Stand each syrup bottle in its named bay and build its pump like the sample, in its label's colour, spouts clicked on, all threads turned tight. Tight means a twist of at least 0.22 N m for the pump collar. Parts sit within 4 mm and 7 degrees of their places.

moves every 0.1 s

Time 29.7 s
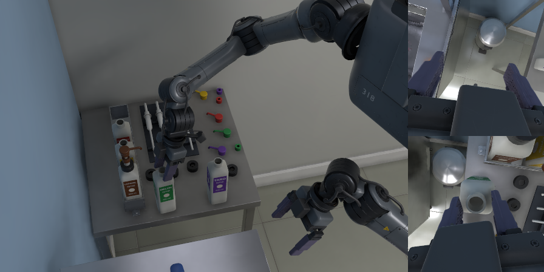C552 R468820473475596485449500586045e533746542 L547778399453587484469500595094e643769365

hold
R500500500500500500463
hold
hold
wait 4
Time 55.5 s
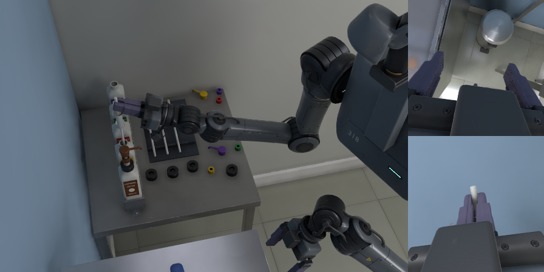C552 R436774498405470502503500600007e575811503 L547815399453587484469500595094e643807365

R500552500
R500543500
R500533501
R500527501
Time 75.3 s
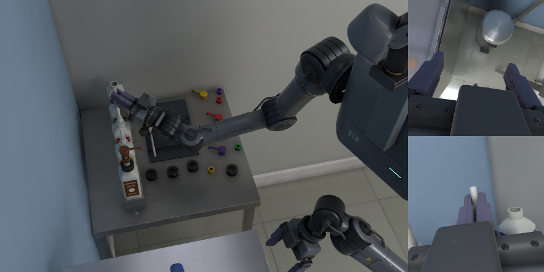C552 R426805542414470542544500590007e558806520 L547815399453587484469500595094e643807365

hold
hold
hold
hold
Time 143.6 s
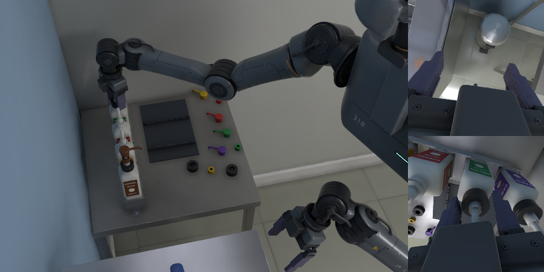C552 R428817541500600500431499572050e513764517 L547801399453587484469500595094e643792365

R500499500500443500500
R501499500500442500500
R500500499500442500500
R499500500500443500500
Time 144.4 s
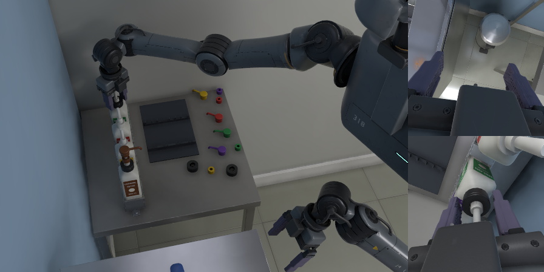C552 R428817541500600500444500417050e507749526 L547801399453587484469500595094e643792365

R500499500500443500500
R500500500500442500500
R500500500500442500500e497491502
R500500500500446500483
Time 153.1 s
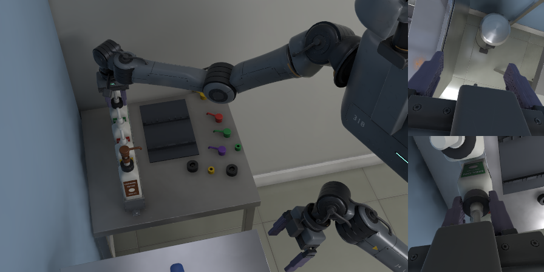C552 R428817541500600500600500507039e511764512 L547801399453587484469500595094e643792365

R499500500500553500500
R499500500500554500500
R500500500500554501500
R499500500500554501500e490487495
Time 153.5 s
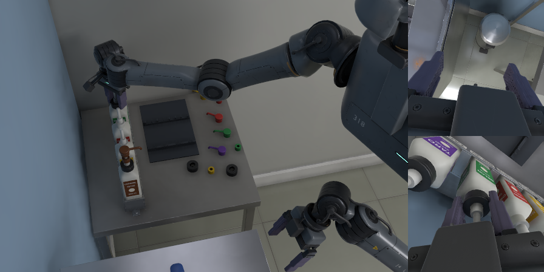C552 R428818541500600500575500434040e507759510 L547801399453587484469500595094e643792365

R499500500500555500490
R499500500500554500490
R499499500500554500500
R500499501500554500500
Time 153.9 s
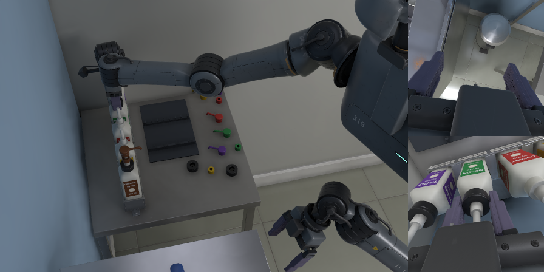C552 R428818541500600500505500400040e502751508 L547801399453587484469500595094e643792365

R500499501500554500500
R500500500500551500500e494486499
R500500500500532500500
R500500500500511500500
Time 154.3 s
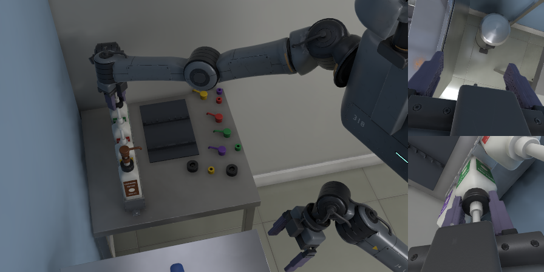C552 R428818541499600500443500418039e499745507 L547801399453587484469500595094e643792365

hold
hold
R501500500500502500504
hold
hold
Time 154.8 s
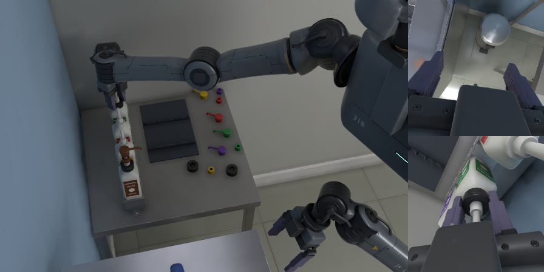C552 R428818541499600500442500418038e499745507 L547801399453587484469500595094e643792365

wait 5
R501500500500502500516
hold
hold
hold
hold
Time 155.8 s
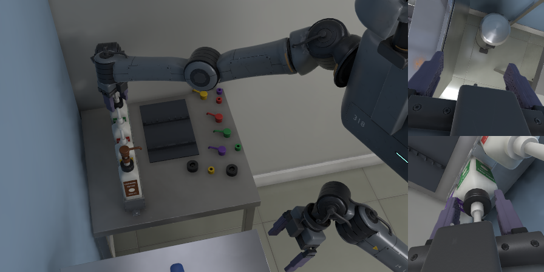C552 R428818541499600500441500419054e499745507 L547801399453587484469500595094e643792365

hold
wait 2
R500498500 L500498500
R500492500e499491501 L500492500e500493500
R500484501e500483501 L500484500e500484500
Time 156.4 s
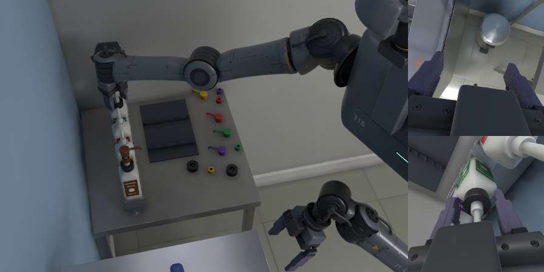C552 R428817541499600500441500419054e499743507 L547800399453587484469500595094e642791365

R499477500e500478501 L499477500e499479500
R500474500e499477501 L500474500e497479502
R500476500e500478501 L500477500e499480501
R500479500e500480501 L500480500e500480500
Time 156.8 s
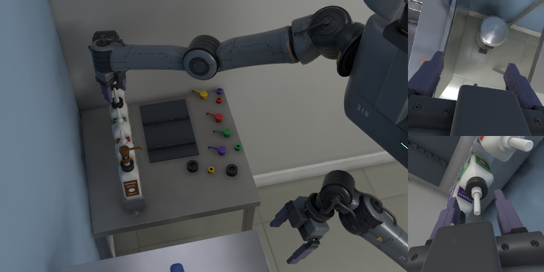C552 R428805541499600500441500419054e499734507 L547789399453587485469500595094e642782365

R501481499e500480500 L500481500e500480500
R500480500e500480500 L500480500e500480500
R500481500e500480501 L500481500e500480500
R500486500e501482501 L500486500e502480498
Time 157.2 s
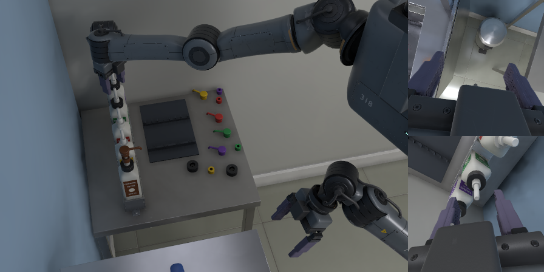C552 R428797541499600500441500419054e499725507 L547780399453587484469500595094e642773365

R500494499e501489500 L500494500e503486498
Re501497500
hold
L500499500
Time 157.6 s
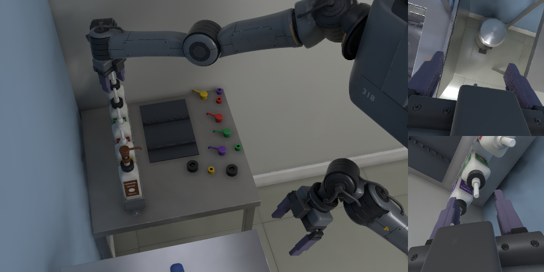C552 R428795541499600500441500419054e499722507 L547779399453587484469500595094e643769365

hold
R500499501
R503496502
R507494502500498499500
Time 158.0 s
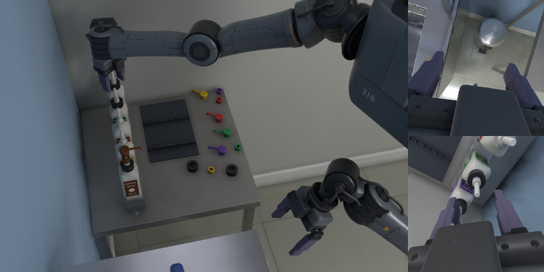C552 R428794541499600500441500419054e499722507 L547778399453587484469500595094e643769365

R513504499500490499500e508519498
R520518496500481500500e520540498
R523528492500468500500e533556502
R522530491500456500500e540555505
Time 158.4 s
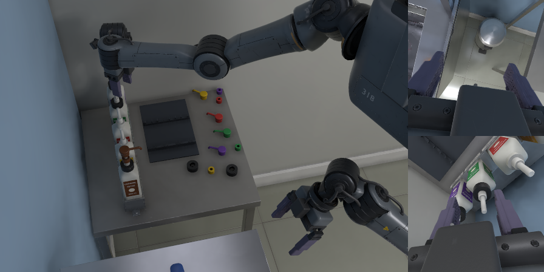C552 R436800540499600501467500406054e507738507 L547778399453587484469500595094e643770365

R523529490500451499500e539546503
R523526489500450500500
R523525488499450500500
R524524488499450500500
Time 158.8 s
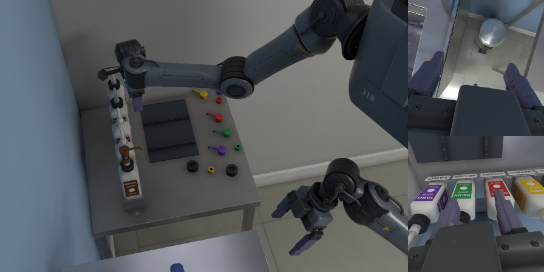C552 R446812535500600500541500409054e524755507 L547778399453587484469500595094e643770365

R524522488500450500500
R524521488500451500500
R525521487500450500500
R525521486500450500500
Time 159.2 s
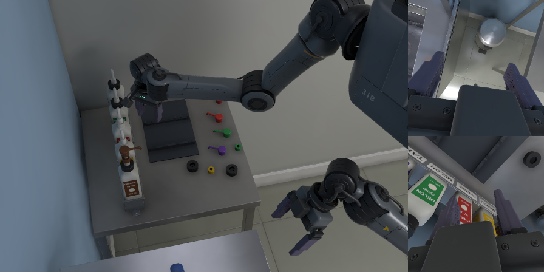C552 R457822529500600500593500464054e540766504 L547778399453587484469500595094e643770365

R526521486500450500500
R526520486500450500500
R526520487500450500500
R525520486499450500500
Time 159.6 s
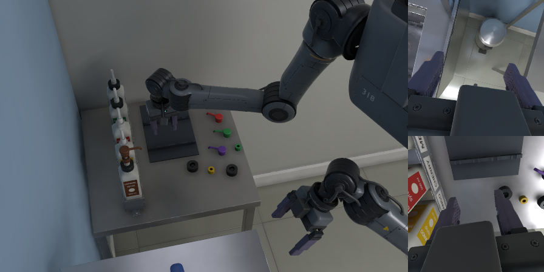C552 R468831523500600501592500539054e554772500 L547778399453587484469500595094e643770365

R525520487499451500500
R525521487500451500500
R525522487500450500500
R525522488500450500500
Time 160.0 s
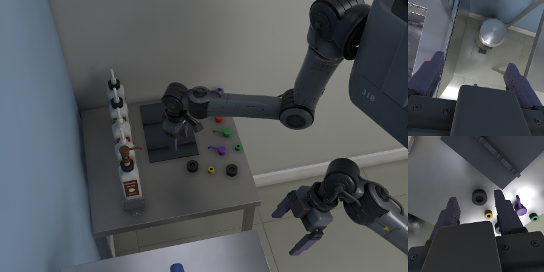C552 R479840517500600500539500592054e567774496 L547778399453587484469500595094e643770365

R525526488500454500500
R525530488500460500500
R518527490500474500500
R509521494500488500500
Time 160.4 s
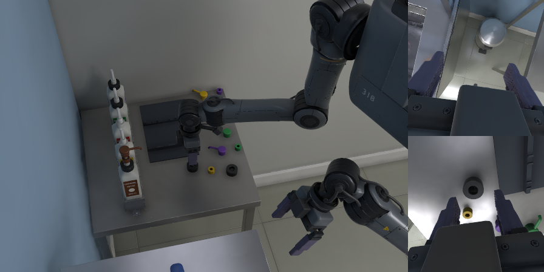C552 R489852512500600500482500598054e576775497 L547778399453587484469500595094e643770365

R502511497
hold
hold
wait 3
R499500500
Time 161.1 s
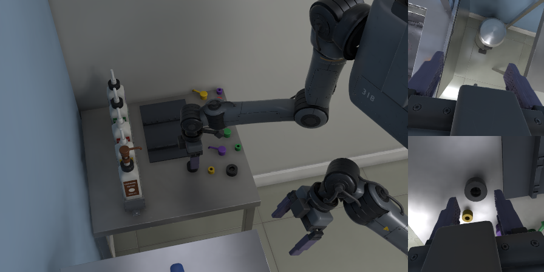C552 R490855511500600500479500598054e576775498 L547778399453587484469500595094e643770365

hold
hold
hold
R500510500
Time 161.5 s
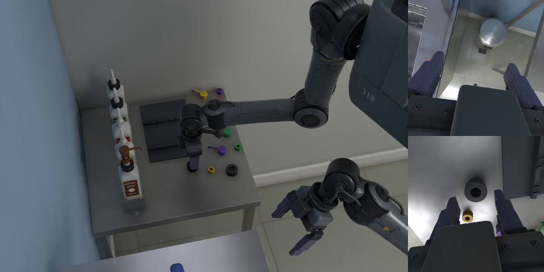C552 R490856511500600500479500598054e575775498 L547778399453587484469500595094e643770365

R500520500500499500500
R500523500
R500521500
R500513500
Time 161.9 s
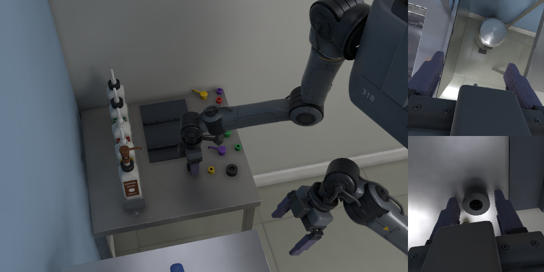C552 R490865511500600500478500598054e572774500 L547778399453587484469500595094e643770365

R500504500
hold
R501500500500500500460
R501500500500500500460
R500500500500500500460
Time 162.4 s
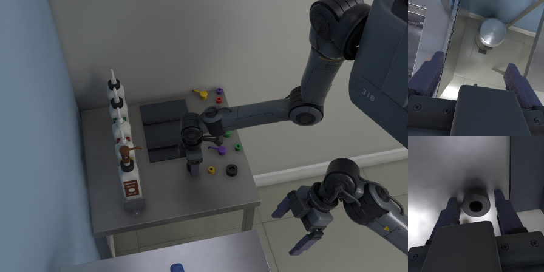C552 R490866511500600500478500598054e572774500 L547778399453587484469500595094e643770365

hold
hold
R500500500500500500461
hold
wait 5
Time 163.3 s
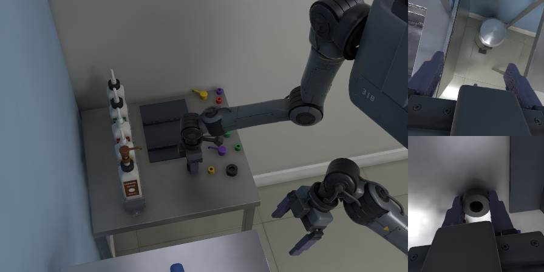C552 R490866511500600500478500598038e572774500 L547778399453587484469500595094e643770365

R500494500
R499486500
R495474501
R490462502500498499500
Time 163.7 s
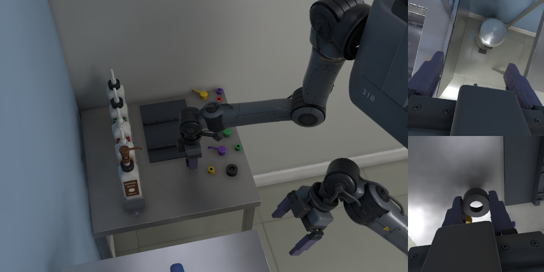C552 R488857511500600500478500597038e574775499 L547778399453587484469500595094e643770365

R479453504499489499500
R469449506499478500500
R463448507500470500500
R462449507500465500500
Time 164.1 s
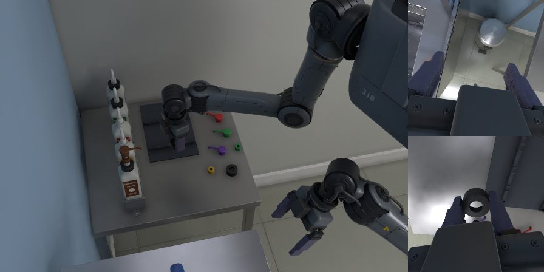C552 R475835514500600500444500583038e564774498 L547778399453587484469500595094e643770365

R462450507500463500500
R461450507500463500500
R460450506500464500500
R459451505500464500500
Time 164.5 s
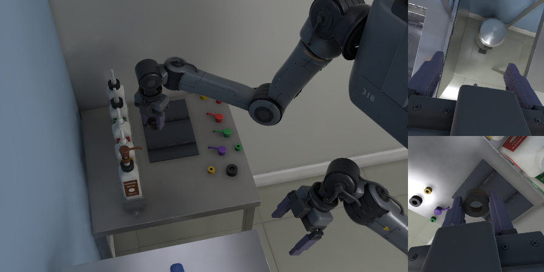C552 R458812517500600500408500540038e544768496 L547778399453587484469500595094e643770365

R459454504500465500500
R459459504500468500500
R459468503500476500500
R461478503500485501500
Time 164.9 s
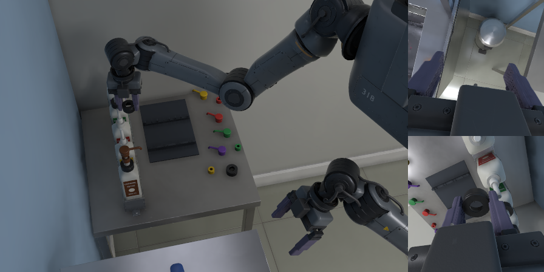C552 R439796519501600500400501499038e523756498 L547778399453587484469500595094e643770365

R470491502500493501500
R481501502
R492505501
R498502500
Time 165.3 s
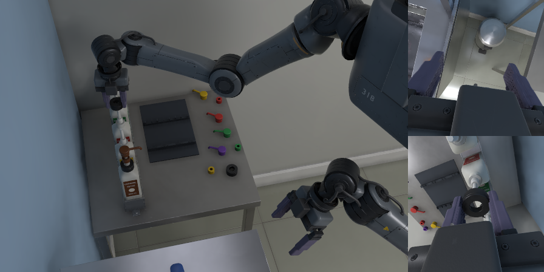C552 R432796520500600500400500495038e516749504 L547778399453587484469500595094e643770365

R500501499500500500500
hold
hold
R501509501
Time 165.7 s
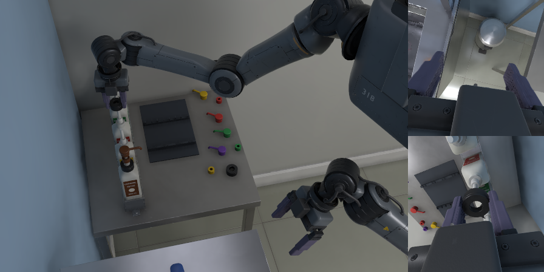C552 R432796519500600500400500495038e516749504 L547778399453587484469500595094e643770365

R501520501
R501532501
R501537500
R501529500
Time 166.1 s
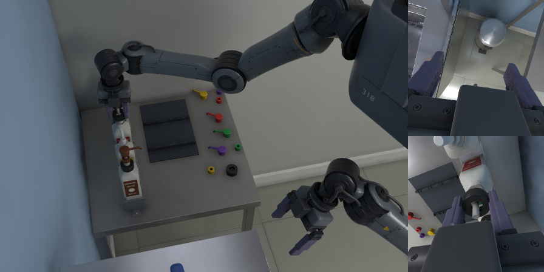C552 R433810520501600500400501495038e518750509 L547778399453587484469500595094e643770365

R500518500
R499511500
R500508500
R500504500
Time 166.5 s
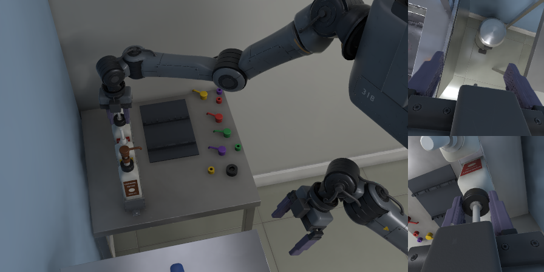C552 R433815520500600500400500495038e518750510 L547778399453587485469500595094e643770365

R500501500
hold
hold
R500501500500523500500
R500501500500547500500
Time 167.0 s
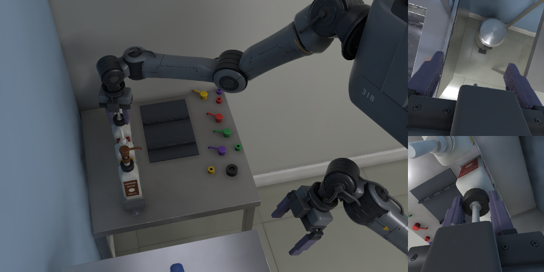C552 R432815520500600499402500519038e519750510 L547778399453587484469500595094e643770365

R501501499500556500500
R501502499501556499500
R500501500501556499500
R499499500500556500500
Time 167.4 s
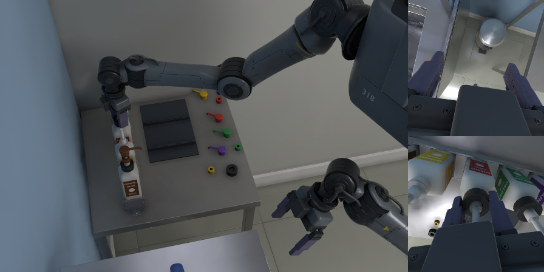C552 R433815520500600500451500587038e521753506 L547778399453587484469500595094e643770365

R500499500500556500500
R500500500500556500500
R500500500500556500500
R500500500500555499500
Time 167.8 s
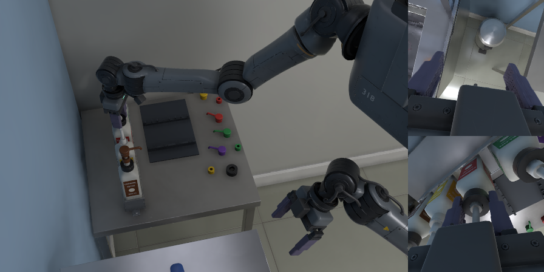C552 R433815520500600500533500594038e521754503 L547778399453587484469500595094e643770365

R500500500500556499500
R500499500500556500500
R500500500500556500500
R500500500500555499500
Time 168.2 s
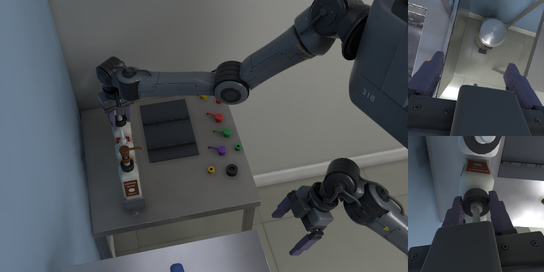C552 R433815520500600500593500536038e518751500 L547778399453587484469500595094e643770365

R500500500500555499500
R500499500500556499500
R500499500500556499500
R500500500500556499500
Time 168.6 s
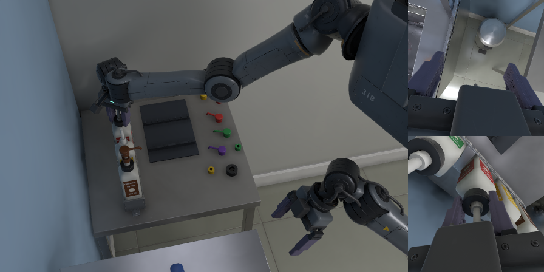C552 R432815520500600500588500453038e512745496 L547778399453587484469500595094e643770365

R501500500500556499500
R501500500500555500500
R501500500500555499500
R500500500500556499500
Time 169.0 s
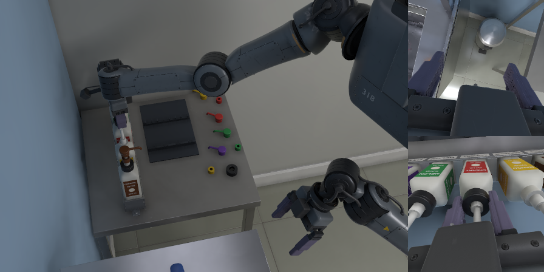C552 R433816520500600500523500403038e506737493 L547778399453587484469500595094e643770365

R500499500500556499500e491486500
R500499499500556500500
R500500499500556500500
R500500500500556500500
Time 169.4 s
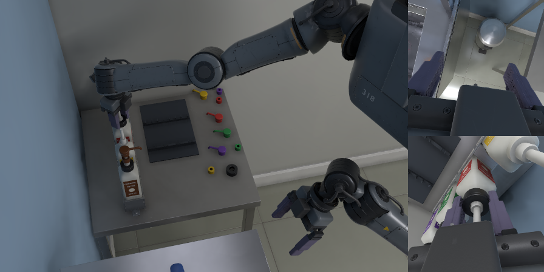C552 R433816520500600500441500419038e502731493 L547778399453587484469500595094e643770365

R500500500500556500500
R500499500500552500512
R500499500500532500500
R500499500499511500500
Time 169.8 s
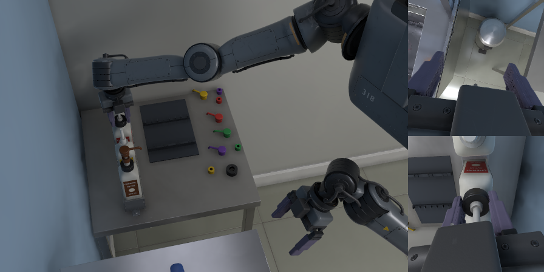C552 R433816520500600500406500467039e500727494 L547778399453587484469500595094e643770365

R500500500
hold
hold
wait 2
R500500500500476500500
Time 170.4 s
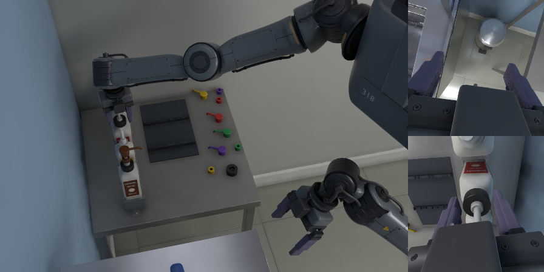C552 R433816520500600499406500467050e500727495 L547778399453587484469500595094e643770365

R499501501500451500500
R499501501500443500500e506510499
R499501501500443500500
R500501500500443500500
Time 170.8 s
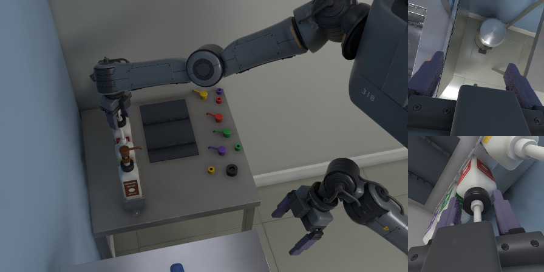C552 R432816520501600500458500409050e502730494 L547778399453587484469500595094e643769365

R500500500500443501500
R500500500500443501500
R500501500500443500500
R500500500500443500500e512519504
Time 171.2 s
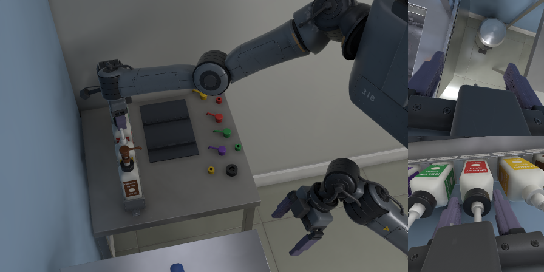C552 R432816520500600500542500409050e506736494 L547778399453587484469500595094e643769365

R500500500499443500500
R501501500499443500500
R499500501500443500500
R499500500500443501500
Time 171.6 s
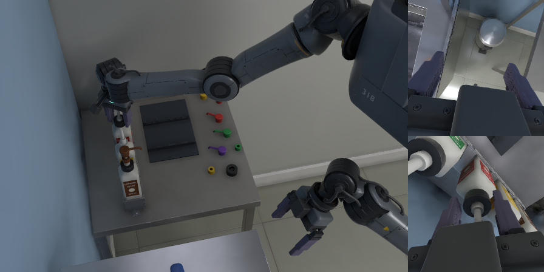C552 R432816520501600500597499475050e512745497 L547778399453587484469500595094e643770365

R500500500499444501500
R501500500499444500500
R500500501500443500500
R499500501500444500500
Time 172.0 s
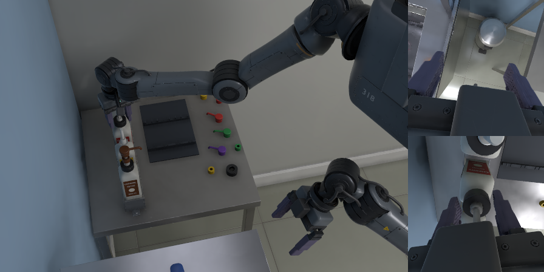C552 R432816520501600500581499558050e518751500 L547778399453587485469500595094e643770365

R500500500499444500500
R500500500499443501500
R500500500499443501500
R500500500500444500500
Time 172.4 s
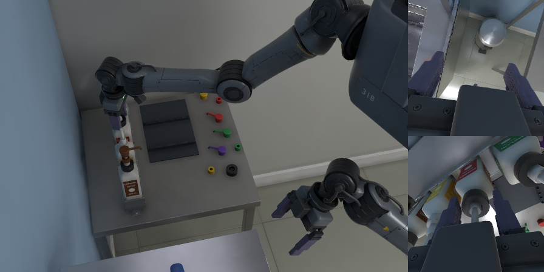C552 R432816520500600500508500600050e521753503 L547778399453587485469500595094e643770365

R499499500500444500500
R499500500499443500500
R500501500499443500500
R500500500500443501500
